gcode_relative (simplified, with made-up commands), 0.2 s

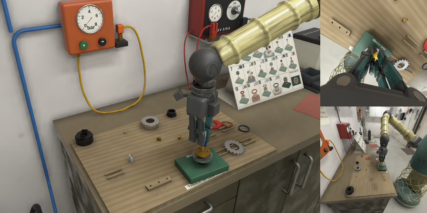R 609 -196 124, -1 0 -100, -3 -100 0, 15. Camera 251 449 654, 53 -68 -51, -78 -62 1

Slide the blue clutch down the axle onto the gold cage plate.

G91 G1 X0.5 Y-0.1 Z-15.3 A0.0 B0.0 C0.0 S0.2
